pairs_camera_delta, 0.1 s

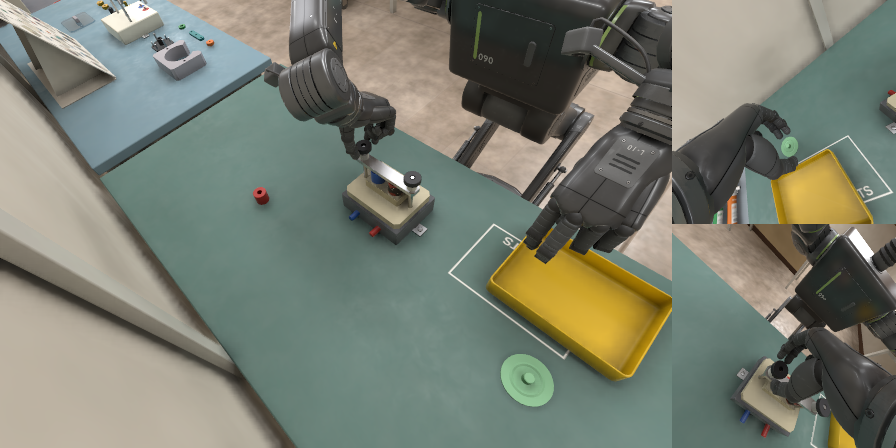R 51 -147 641, 13 54 83, 61 -70 36, 34, tips 15 22 125, 24 71 125, 6 71 125, -10 40 66, -22 39 59. L 266 9 423, 13 55 83, 72 -62 30, 37, tips 15 -21 124, 24 -73 125, 6 -73 125, -10 -40 66, -21 -39 60. Base. Camera 606, -13 -55 -83

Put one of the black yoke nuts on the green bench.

R: position x=+1 y=-1 z=+1 rotation rx=+3.7 ry=+15.3 rz=+23.3 grip=+1 thumb thumb_x=+0 thumb_y=+0 thumb_z=+0 index index_x=+0 index_y=+0 index_z=+0 middle middle_x=+0 middle_y=+0 middle_z=+0 ring ring_x=+0 ring_y=+0 ring_z=+0 little little_x=+0 little_y=+0 little_z=+0 | L: position x=+0 y=+0 z=+0 thumb thumb_x=+0 thumb_y=+0 thumb_z=+0 index index_x=+0 index_y=+0 index_z=+0 middle middle_x=+0 middle_y=+0 middle_z=+0 ring ring_x=+0 ring_y=+0 ring_z=+0 little little_x=+1 little_y=+0 little_z=+0 | base forward=+0 left=+0 turn_left=+0.0
